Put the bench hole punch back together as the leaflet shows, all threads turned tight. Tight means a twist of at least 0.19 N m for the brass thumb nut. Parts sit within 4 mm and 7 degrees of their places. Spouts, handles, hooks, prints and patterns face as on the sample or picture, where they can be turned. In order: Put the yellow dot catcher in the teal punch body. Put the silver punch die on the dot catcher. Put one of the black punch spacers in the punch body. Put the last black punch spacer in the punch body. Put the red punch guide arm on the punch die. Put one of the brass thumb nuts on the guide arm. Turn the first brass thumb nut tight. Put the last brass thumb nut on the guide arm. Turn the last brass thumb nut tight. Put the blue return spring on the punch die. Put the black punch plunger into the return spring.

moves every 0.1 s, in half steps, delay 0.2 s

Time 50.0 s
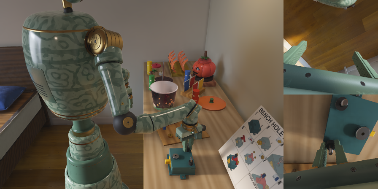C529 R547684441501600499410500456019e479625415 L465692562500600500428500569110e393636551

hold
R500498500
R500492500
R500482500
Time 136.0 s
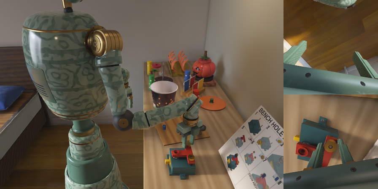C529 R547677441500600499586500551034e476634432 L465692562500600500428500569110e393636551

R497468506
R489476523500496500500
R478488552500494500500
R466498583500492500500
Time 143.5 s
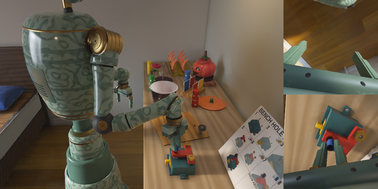C529 R532672430510599488579500561018e457633426 L465692562500600500428500569110e393636551

R500510500
R500508500
R500504500
hold
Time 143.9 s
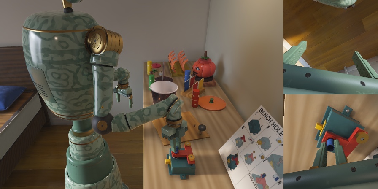C529 R532675430510599488579500561018e456633426 L465692562500600500428500569110e393636551

hold
R500498500
R500492500
R500486498
R500486500
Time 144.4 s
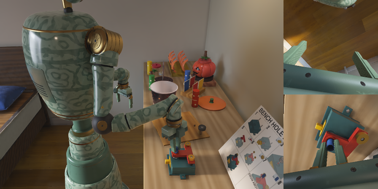C529 R532675430510599488579500561018e456633426 L465692562500600500428500569110e393636551

R500492500
R500496500
hold
hold
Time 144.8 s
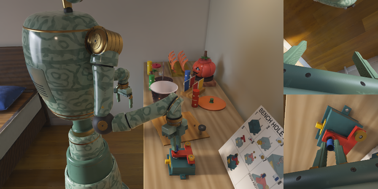C529 R532672430510599488579500561018e457633427 L465692562500600500428500569110e393636551

R500500500504500504500
R500500500509500507500
R500500500515500512500
R500500500516500514500
R500502500511500509500
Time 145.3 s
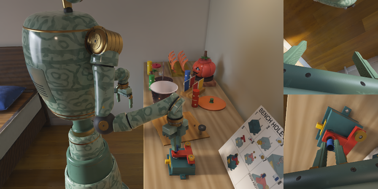C529 R532672430507599491579500561018e458633427 L465692562500600500428500569110e393636551

R500504500506500503500
R498506500
R498508500
R500510500
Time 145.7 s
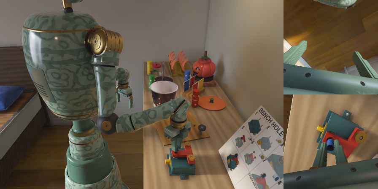C529 R532673430500600499579500561018e461633426 L465692562500600500428500569110e393636551

R500508500
R500506500
hold
hold
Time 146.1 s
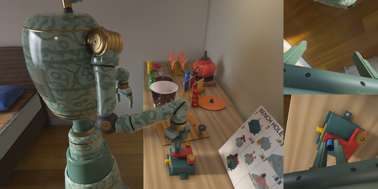C529 R532675430501600500579500561018e461633427 L465692562500600500428500569110e393636551

hold
R498500500500500500509
hold
hold
hold
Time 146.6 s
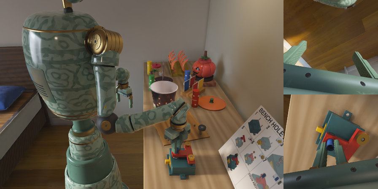C529 R532675430501600500579500561027e460633427 L465692562500600500428500569110e393636551

R500494500
R500482500
R502470500
R504462502
R512466514500500500525e523488477
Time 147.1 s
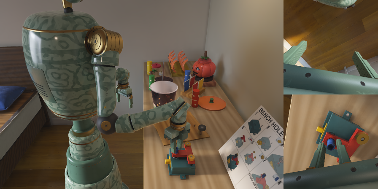C529 R532674430501600500579500561027e461633426 L465692562500600500428500569110e393636551

R528480534500498500500e540484468
R546494556e561488481
R564500576500496500500e579498513
R574500587500494500500e588502539
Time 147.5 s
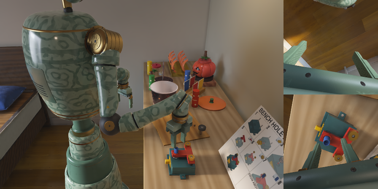C529 R535667434501600499579500562052e466631422 L465692562500600500428500569110e393636551

R578498592e590500555
R578498594500496500500e585496562
R578498594500494498500e583492568
R576500592502494498500e576486571
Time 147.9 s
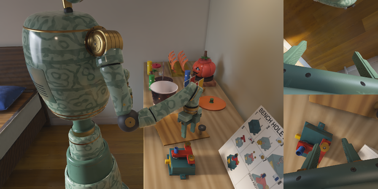C529 R550668451500600499577501564052e484630428 L465692562500600500428500569110e393636551

R574504591502494498500
R563514578
R547528560
R528534538502498498500
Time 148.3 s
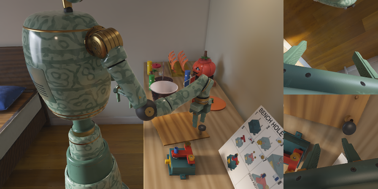C529 R567668470500600499575501567052e501627443 L465692562500600500428500569110e393636551

R512526518
R503514506
hold
R498502500
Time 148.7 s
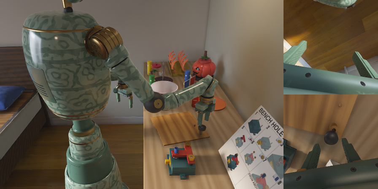C529 R574674479500600499574501567052e508624450 L465692562500600500428500569110e393636551

hold
hold
R500506502
R498516502
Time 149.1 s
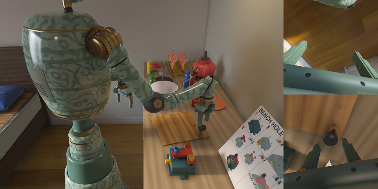C529 R574675479501600499574500568052e508624450 L465692562500600500428500569110e393636551

R498528500
R498540500
R500534500
R500520500
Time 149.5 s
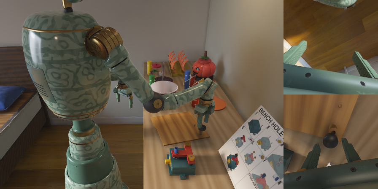C529 R574679479501600499574500568052e507624450 L465692562500600500428500569110e393636551

R500508500
hold
hold
R500500500500500500485
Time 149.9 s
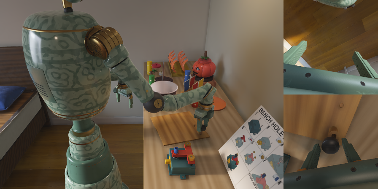C529 R574684479501600499574500568052e507624450 L465692562500600500428500569110e393636551

hold
hold
hold
hold
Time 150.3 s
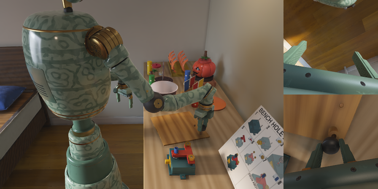C529 R574684479501600499574500568038e508624450 L465692562500600500428500569110e393636551

hold
R498488500
R498472500
R500446500
R498424498
R489410489
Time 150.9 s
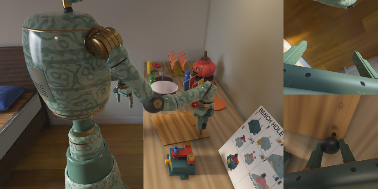C529 R574680479501600499574500568038e507624450 L465692562500600500428500569110e393636551

R477412473
R456426442e479506441
R437446416e475488372
R423470404e465466335
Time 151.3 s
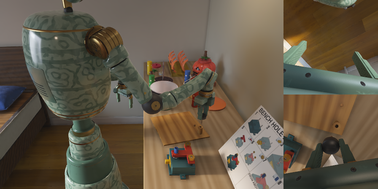C529 R570662476501600500574499568038e506625449 L465692562500600500428500569110e393636551

R415488401500502502500e446460345
R415498403e423474386
R417500404e406490422
R415502403e396498443
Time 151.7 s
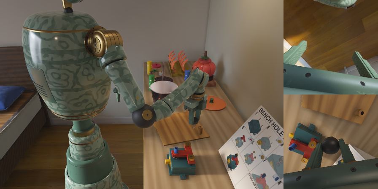C529 R554657456502600499574499567038e497621420 L465692562500600500428500569110e393636551

R419502404e394498457
R435500420e412496474
R452502442e435498486
R472508468498502502500e462502498
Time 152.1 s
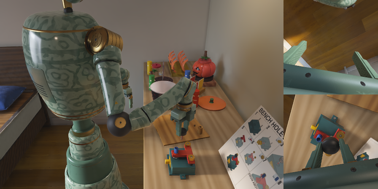C529 R537657436501600500574499567038e475620407 L465692562500600500428500569110e393636551

R489514489
hold
hold
R498500500
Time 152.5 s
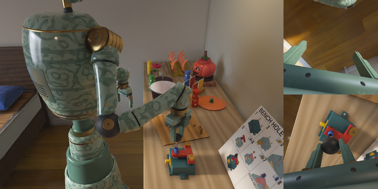C529 R532659431500600500575500567038e465621407 L465692562500600500428500569110e393636551

hold
hold
hold
R500502500
R500506500
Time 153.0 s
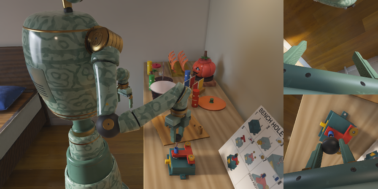C529 R532659431500600499575500567038e465621407 L465692562500600500428500569110e393636551

R500510500
R498512500
R498514500
R500522502
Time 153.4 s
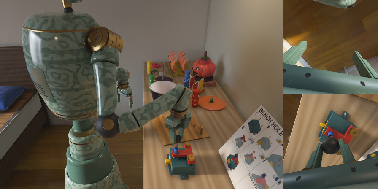C529 R532660430500600499574500567038e465622408 L465692562500600500428500569110e393636551

R500530502
R500534500e488522531
R500532500
R500524500
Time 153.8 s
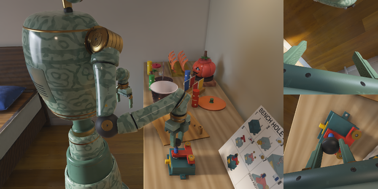C529 R532665431500600499574500567038e463624411 L465692562500600500428500569110e393636551

R498520500500500500497
R498522500
hold
hold
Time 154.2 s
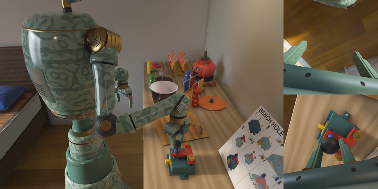C529 R532668430502600499574499567038e462627415 L465692562501600500428500569110e393636551

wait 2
R500512500
R500500500
R498476500
R498450500
R498450500e516476470
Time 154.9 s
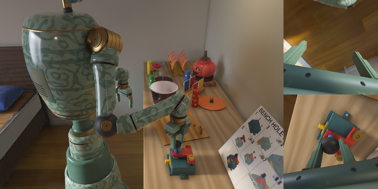C529 R532668430500600499574500567038e462626414 L465693562500600500428500569110e393636551

R500468502e512486481
R500486502
R500496500
hold
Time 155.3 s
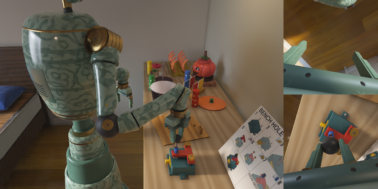C529 R532659431501600499574500567038e465622408 L465692562500600500428500569110e393636551

hold
hold
R500502500
R500506500
